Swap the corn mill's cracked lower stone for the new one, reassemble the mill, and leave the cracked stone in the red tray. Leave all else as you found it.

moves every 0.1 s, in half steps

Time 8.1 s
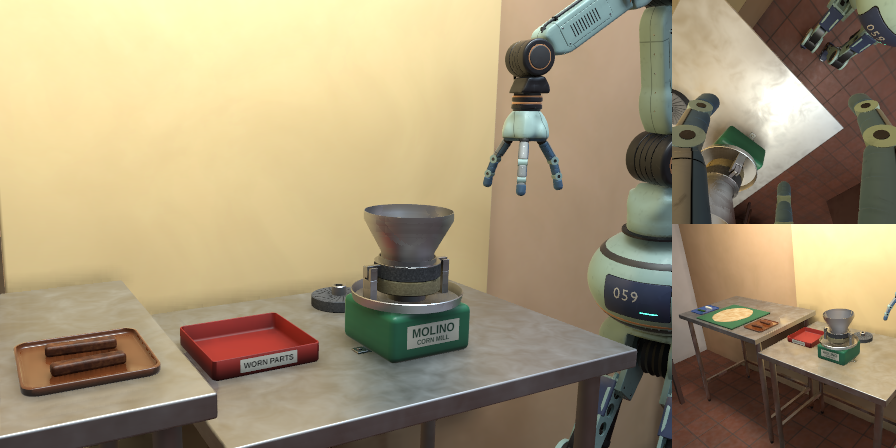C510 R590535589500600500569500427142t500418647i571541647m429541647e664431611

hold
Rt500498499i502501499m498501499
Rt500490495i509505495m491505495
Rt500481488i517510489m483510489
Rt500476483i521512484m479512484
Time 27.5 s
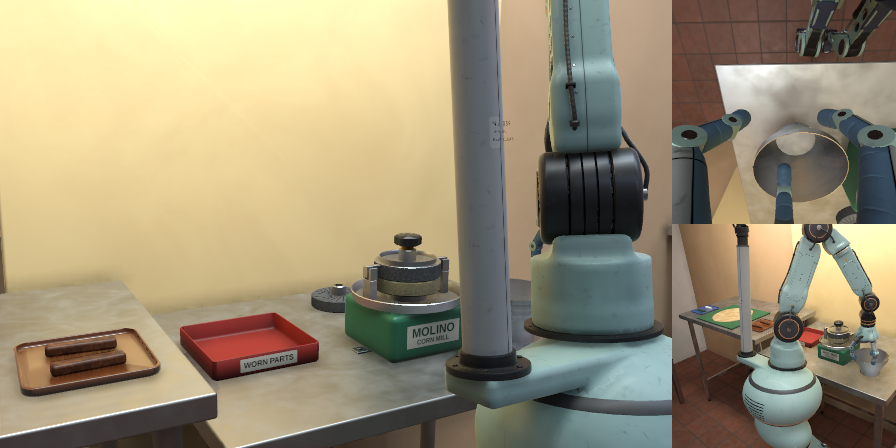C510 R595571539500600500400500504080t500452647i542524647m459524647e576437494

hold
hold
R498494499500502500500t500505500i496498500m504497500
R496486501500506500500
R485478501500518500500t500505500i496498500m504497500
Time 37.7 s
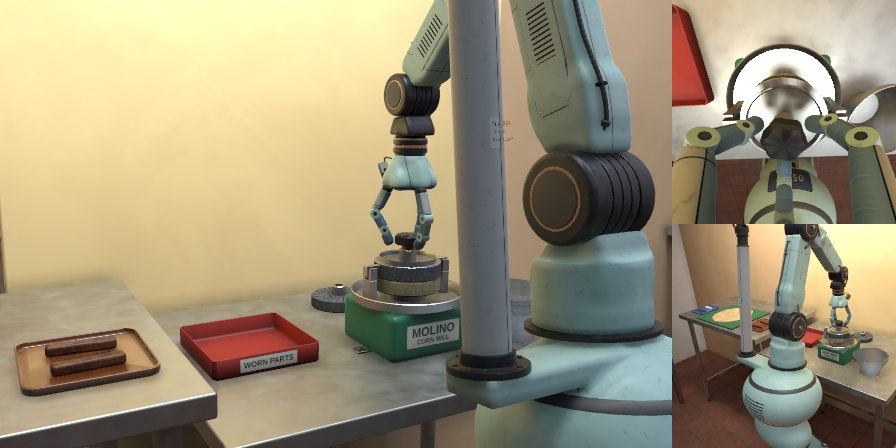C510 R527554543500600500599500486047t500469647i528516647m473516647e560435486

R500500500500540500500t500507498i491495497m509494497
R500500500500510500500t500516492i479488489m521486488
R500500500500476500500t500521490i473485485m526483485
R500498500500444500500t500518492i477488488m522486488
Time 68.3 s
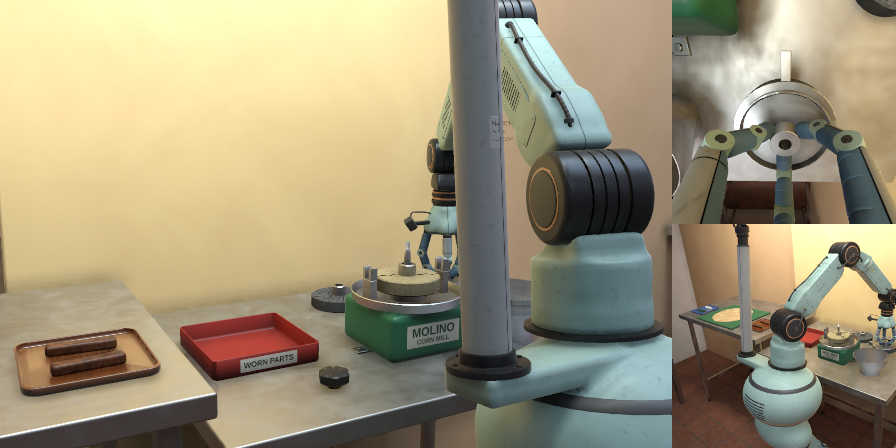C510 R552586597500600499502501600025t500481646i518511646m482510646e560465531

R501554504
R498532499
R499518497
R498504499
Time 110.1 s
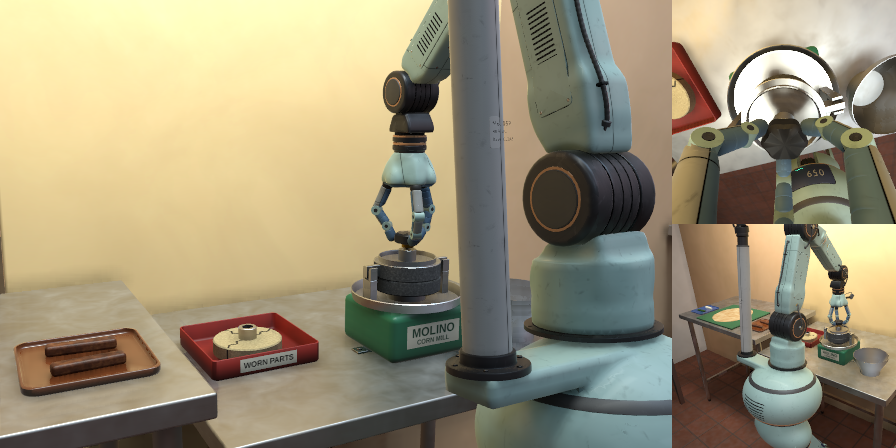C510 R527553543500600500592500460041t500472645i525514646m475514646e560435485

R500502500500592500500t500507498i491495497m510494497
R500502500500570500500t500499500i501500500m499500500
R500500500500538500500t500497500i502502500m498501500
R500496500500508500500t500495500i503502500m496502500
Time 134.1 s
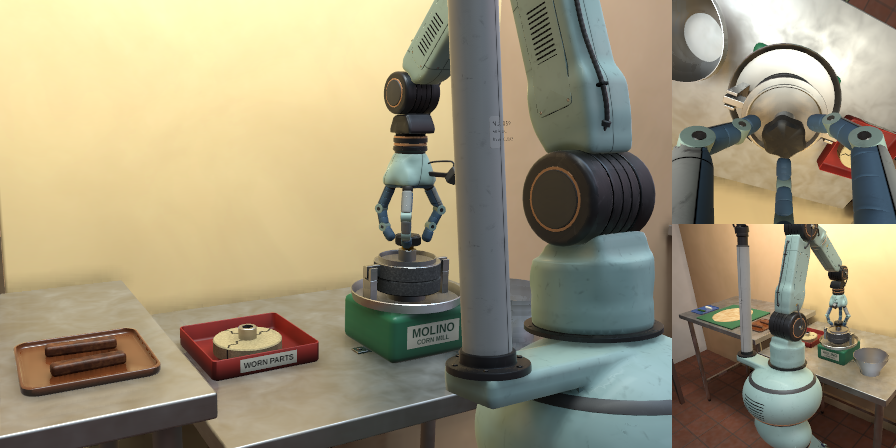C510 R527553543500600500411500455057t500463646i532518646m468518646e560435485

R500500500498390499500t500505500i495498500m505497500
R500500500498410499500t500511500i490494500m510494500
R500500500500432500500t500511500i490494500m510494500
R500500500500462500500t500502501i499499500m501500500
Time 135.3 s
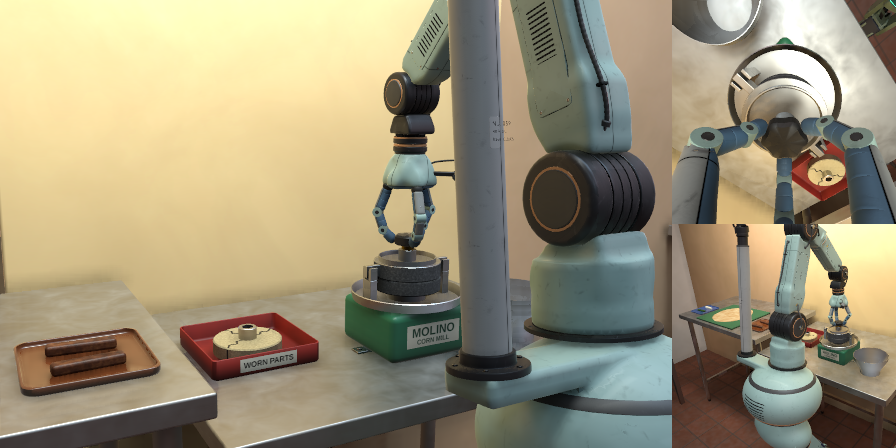C510 R527553543500600500422500437041t500472645i525514646m475514646e560435486

R500498500500600500500
R500498500500600500500
R500498500500600500500
R498498499500602500500
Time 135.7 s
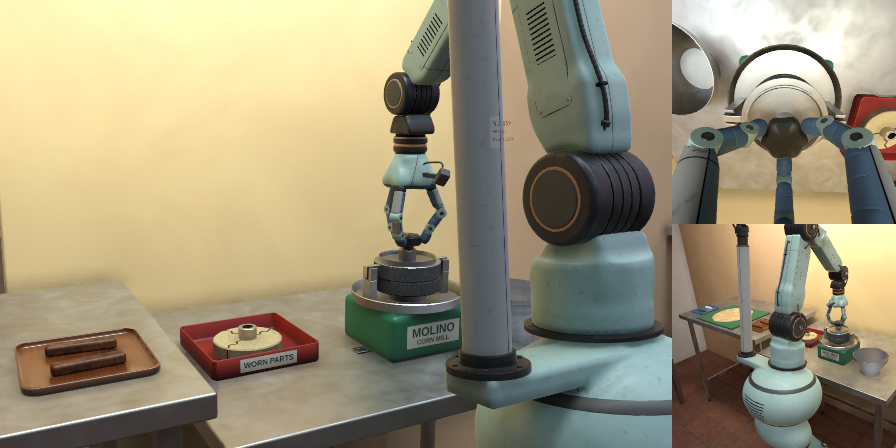C510 R527553543500600500400500508041t500472645i525514646m475514646e560435486

R498498499502602501500
R500498500502598501500
R500498500500582500500
R497500501500566500500
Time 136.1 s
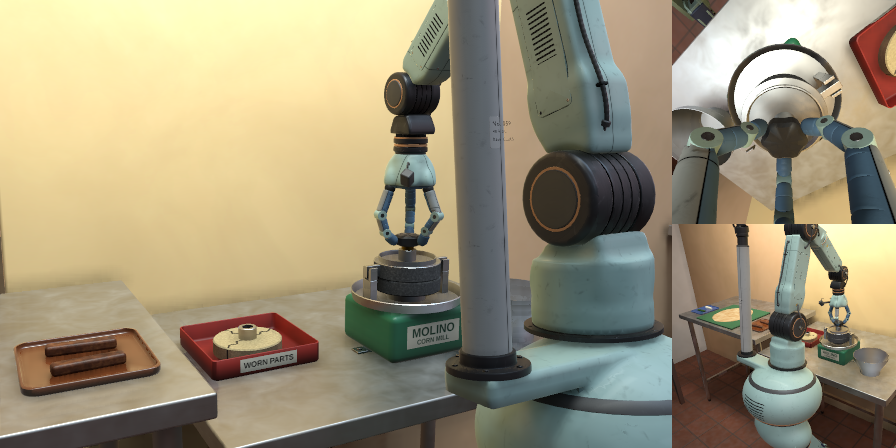C510 R527554543500600500426500568041t500472645i525514646m475514646e560435486

R497500501500556500500
R500498500500550500500
R499498502500546500500
R499498502502546501500
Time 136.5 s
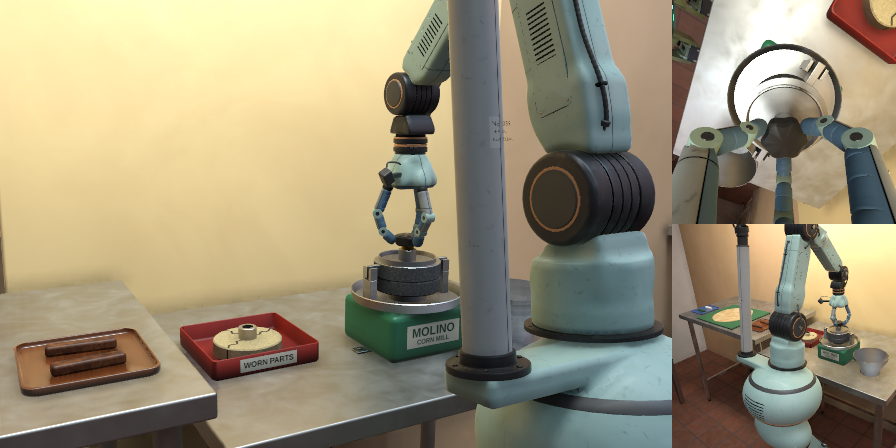C510 R527554543500600499456500590041t500472645i525514646m475514646e560435486

R500498500502546501500
R497498501500546500500
R497498501500546500500
R499498502501546498500
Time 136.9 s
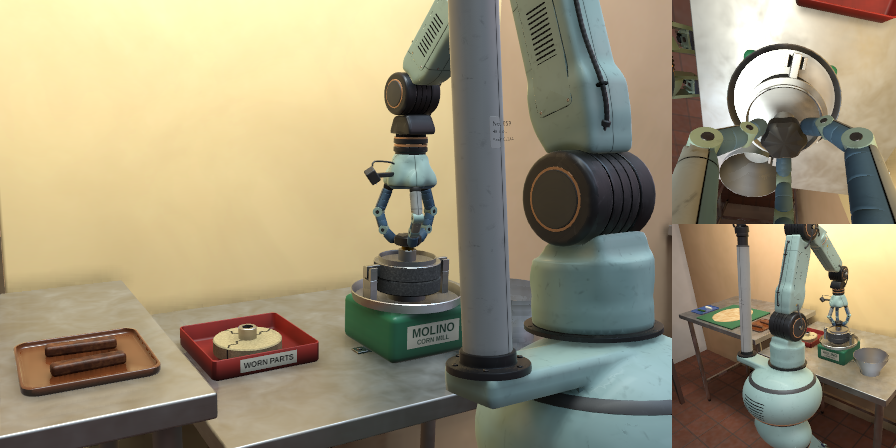C510 R527554543500600500490500599041t500472645i525514646m475514646e560435486

R499498502501546498500
R499498502500546500500
R499498502502546501500
R499498502502548501500
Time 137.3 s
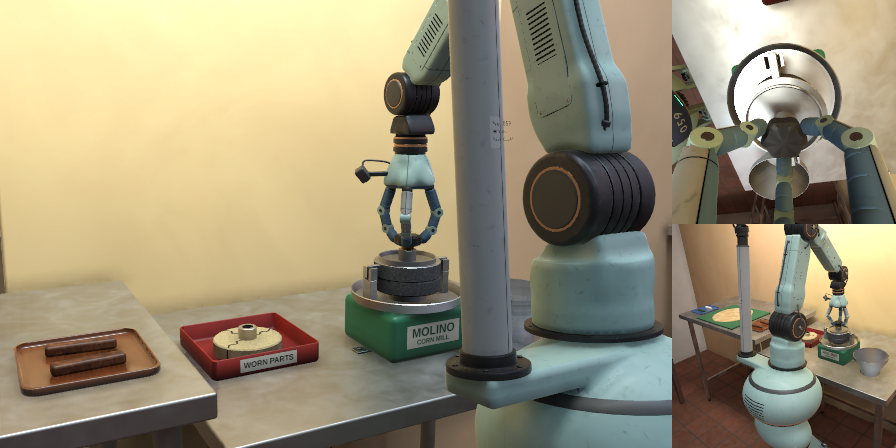C510 R527554543500600500524500597041t500472645i525514646m475514646e560435486

R499498502500546500500
R499498502500546500500
R499498502500546500500
R499498502500546500500
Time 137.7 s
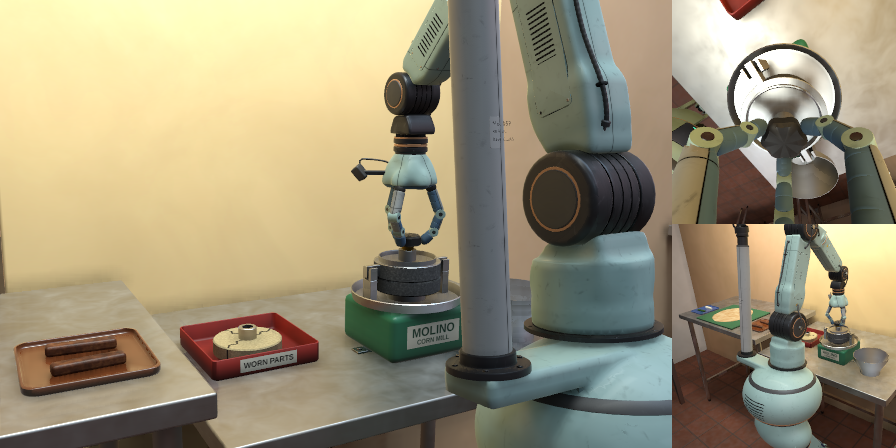C510 R527554543500600499556501583041t500472645i525514646m475514646e560435486

R499498502501546498500
R499498502503548499500
R499498502502546501500i467483480m531480480
R499498502500546500500
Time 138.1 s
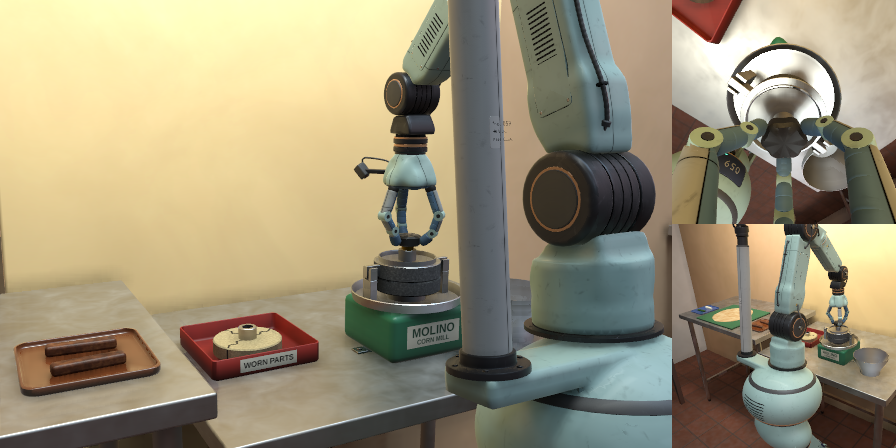C510 R527554543500600500581500559041t500472645i525514646m475514646e560435486

R499498502500546500500
R499498502500546500500
R499498502500546500500
R499498502500548500500
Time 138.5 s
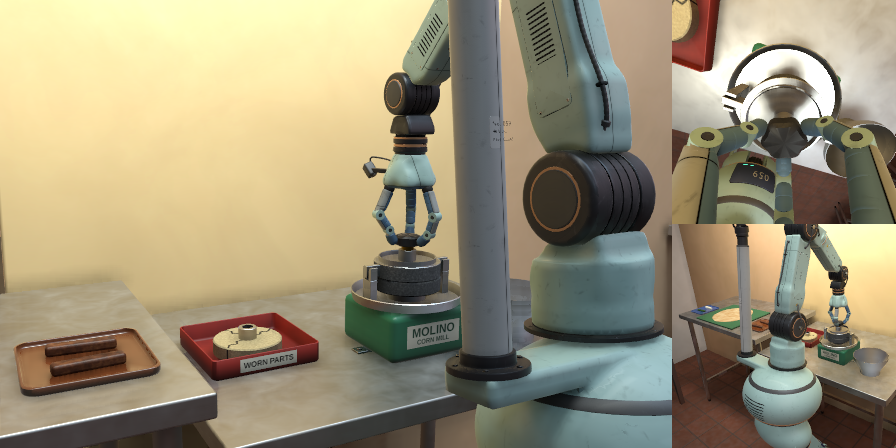C510 R527554543500600500596500528041t500472645i525514646m475514646e560435486

R499498502500548500500
R499498502501546498500
R499498502501546498500
R499498502502548501500
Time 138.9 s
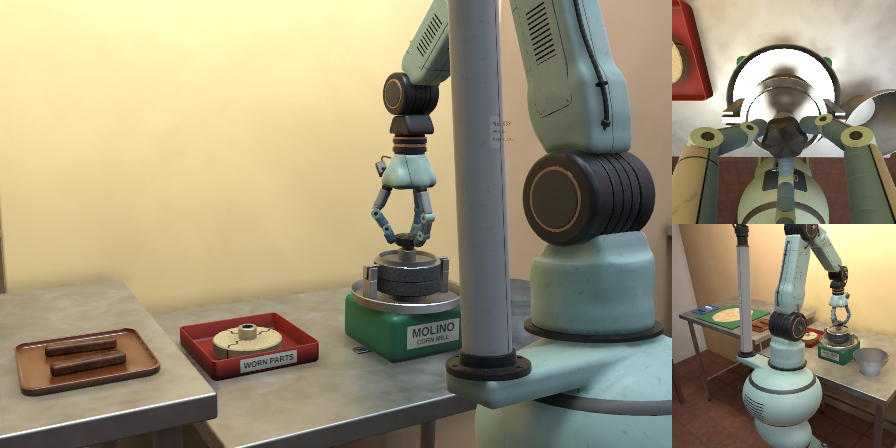C510 R527554543500600500600500494041t500472645i527511646m477517646e560435486

R499498502502548501500i466486480m529477480
R501498503500546500500i464489480m528474480
R502498501500536500500i463492480m526471480
R500498500500524500500i463494481m524468480
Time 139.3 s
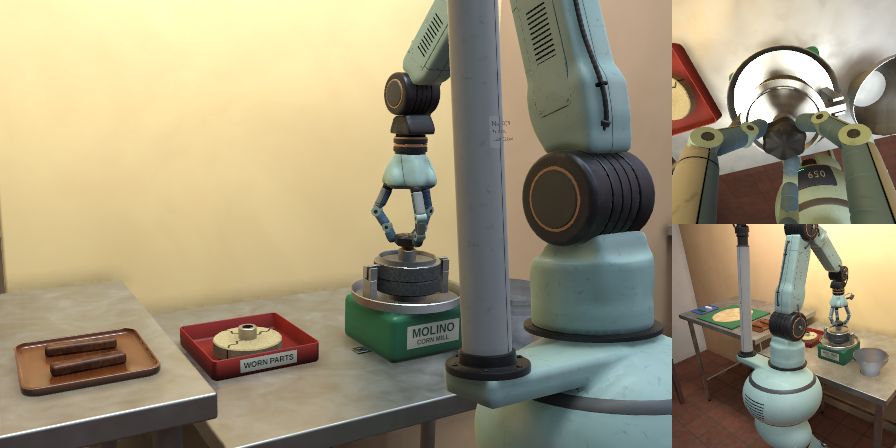C510 R527554543499600500594501467040t500473645i527507645m480522645e560435486

R500500500500500500500i463496481m523466479
hold
Ri463497481m523465479
hold
Ri463498482m523464479
Rt500522490i466496483m524467480
Rt500511496i485496494m512484493
Rt500499500i501500500m500501500
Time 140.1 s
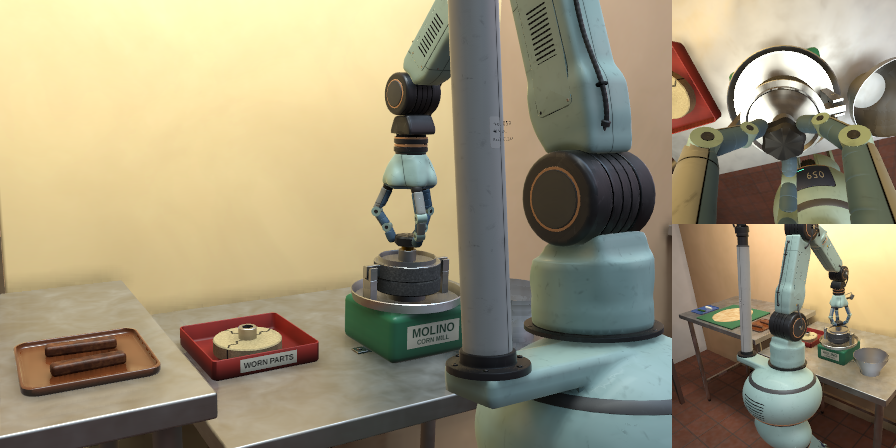C510 R527554544499600500595501470041t500472645i526508645m478521646e560435486

Rt500498500i502501500m498501500
Rt500496500i503503500m496501500
Rt500494500i504507500m493500500
R500500500500500500500t500494501i505508501m493498501
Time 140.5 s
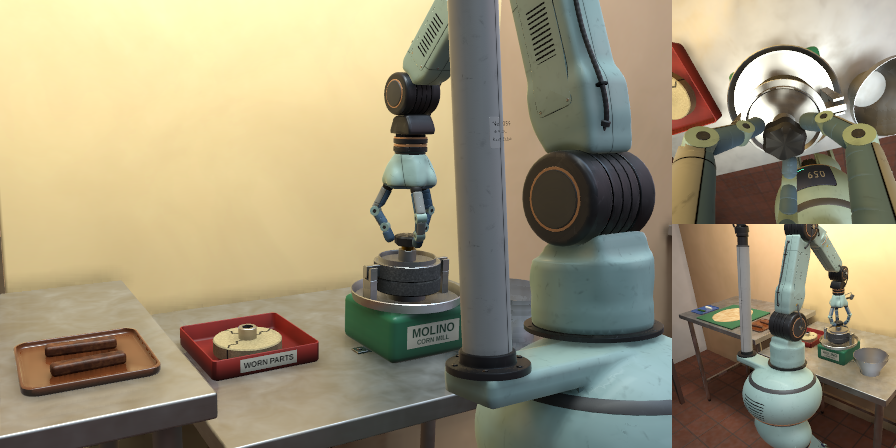C510 R527554543500600500595501469050t500467645i530511645m474522646e560435486

Ri502507501m495497501
Rt500496501i502505501m495498500
R500496500t500496501i502503501m496500500
R500490500i502502500
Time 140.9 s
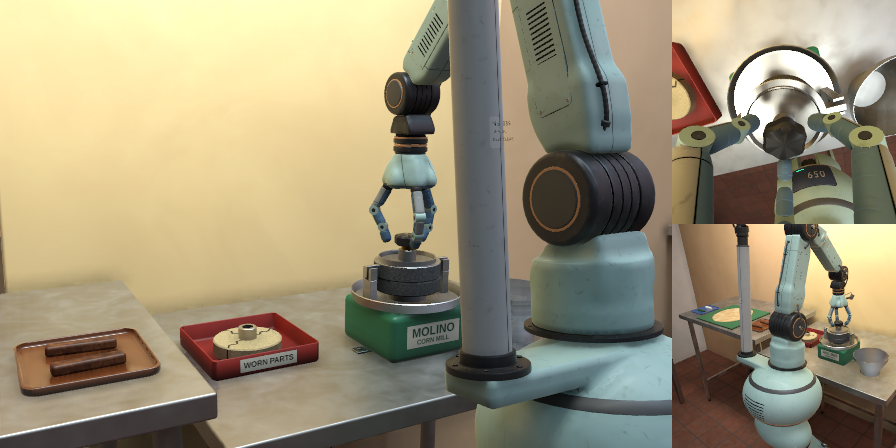C510 R527553543499600500595501469060t500462646i533519647m467520646e560435485

R500480500m498500500
R500470500t500498500i502502500m498500500
R506462500501496498500t500486500i512507500m488506500
R514460503501488498500t500475500i522513500m478513500
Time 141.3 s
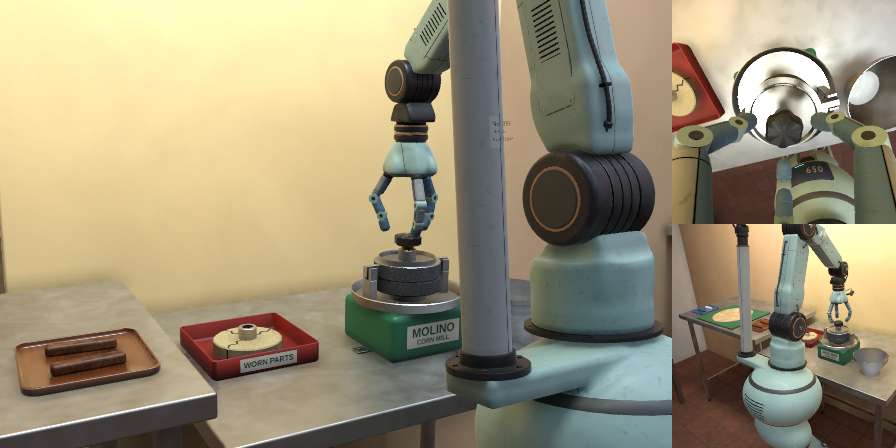C510 R527548543499600500595501469066t500459647i535520647m465520647e562434482

R527466508498472499500t500466500i529517500m470517500
R542472513498456499500t500469497i532519495m468519495
R554484515500438500500t500469489i532519486m467519486
R560492516500420500500t500476487i522513487
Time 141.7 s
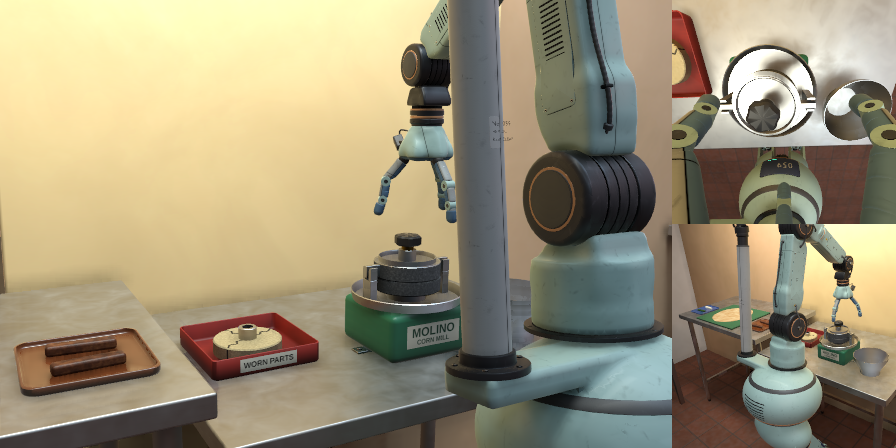C510 R536541546500600500600500501142t500415644i575544643m425544643e565432478

R562500516500406500500t500485491
R562508516500398500500t500493496
R562514516501392498500t500497498
R558516515499394497500t500499499
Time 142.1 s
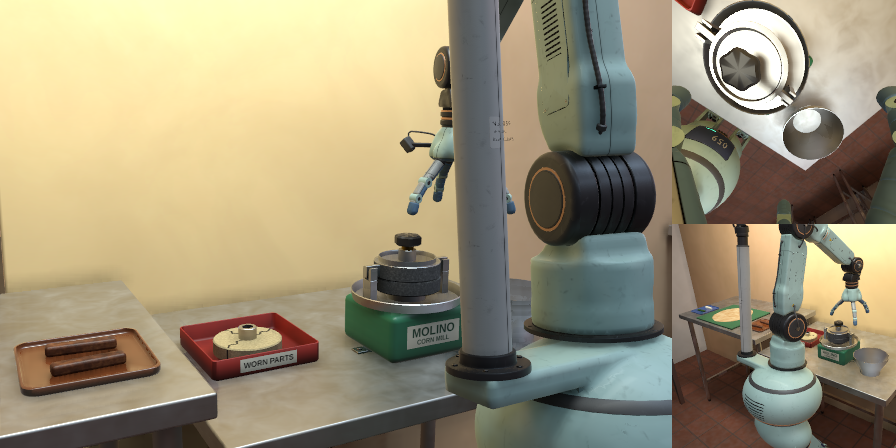C510 R549542549499600500572500569142t500399634i587550634m413551634e567432479

R557520514499394497500
R558524515500392500500
R557528514500392500500
R555530514500394500500
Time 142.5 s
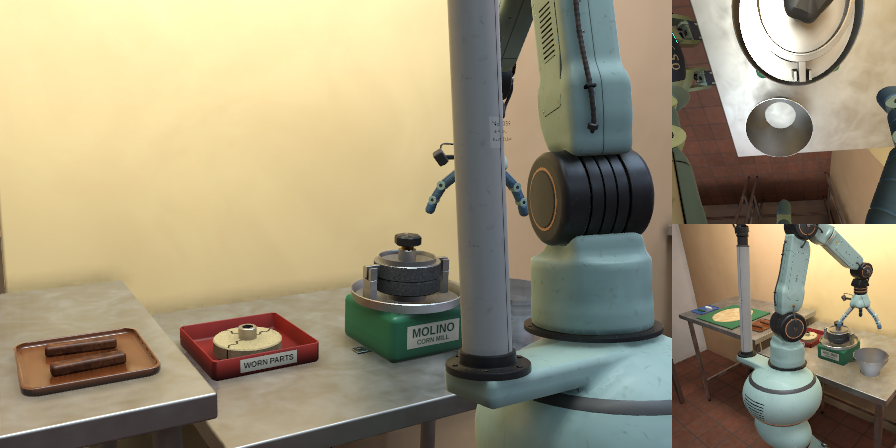C510 R560547552499600500511500599142t500398634i587550634m412551634e567433483

R552534515501392498500
R548540513501392498500
R543544511500392500500
R539548510500396500500
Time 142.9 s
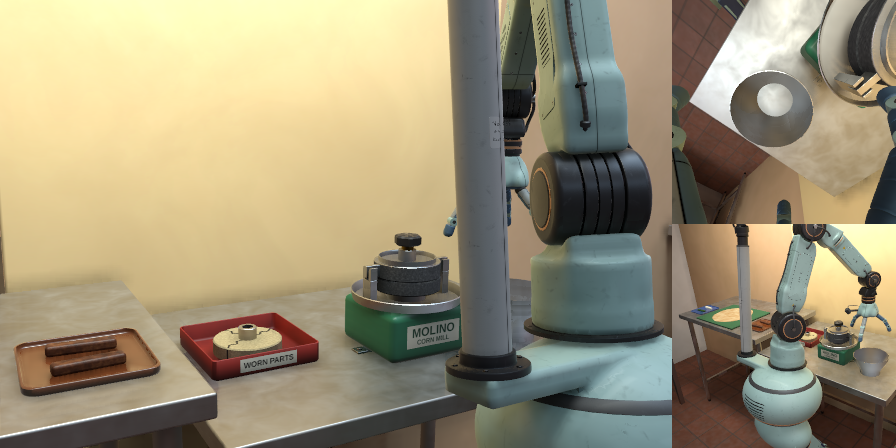C510 R572556556499600500429500570142t500398634i587550634m412551634e569436491

R533552508501406498500
R526554505501420498500
R516550504500438500500
R508542501500456500500
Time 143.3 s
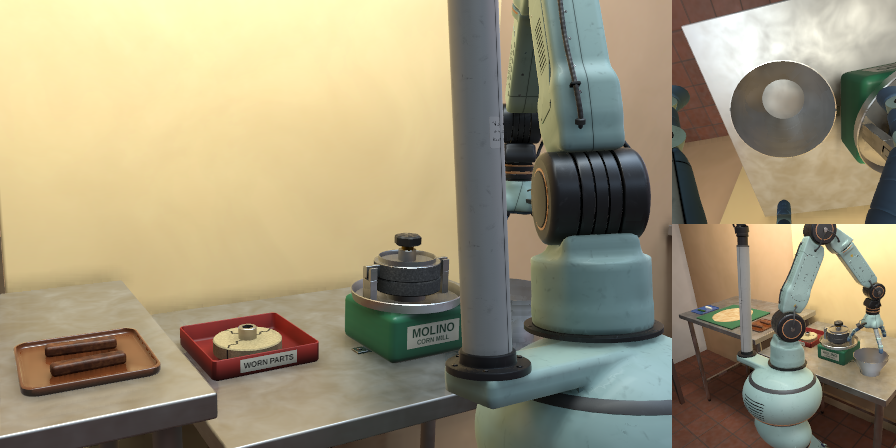C510 R578567557500600500402500517142t500398634i587550634m412551634e571440500

R504530501500472500500
R502520501
R500510500
hold
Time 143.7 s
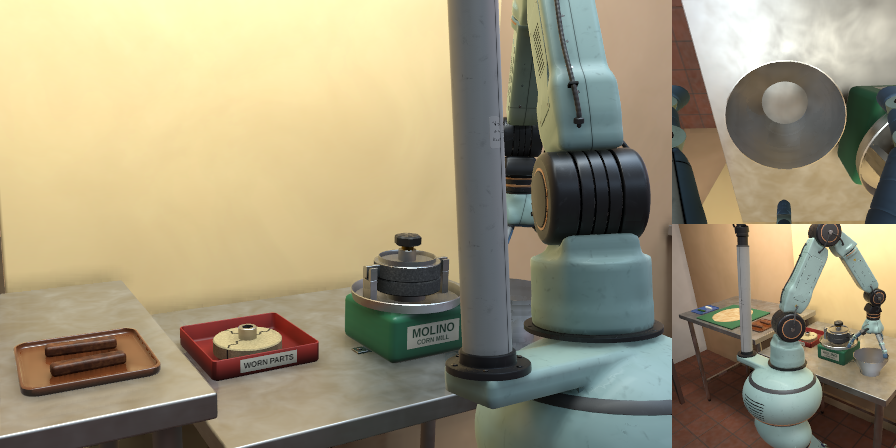C510 R579572557500600499400500505142t500398634i587550634m412551634e571442504

hold
R498510499500498500500
R497522501
R497536501
